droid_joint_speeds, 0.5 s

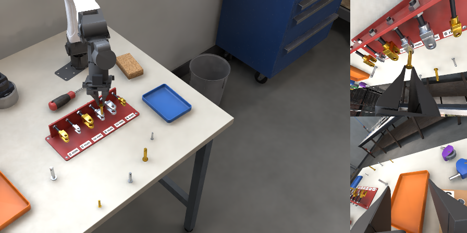R joints -67 -22 156 54 21 106, 275 -362 129, 84 40 -36, 26 -89 -38, 75. L joints 29 -1 109 48 81 -19, 341 132 111, 28 -33 -90, 76 65 0, 13. Camera 1035 -504 1066, -37 57 -73, 79 60 7

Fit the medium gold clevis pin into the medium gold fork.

[0.00, 0.00, 0.00, 0.00, 0.00, 0.00, 0.00, 0.15, 0.05, -0.26, 0.18, 0.07, 0.13, 0.96]
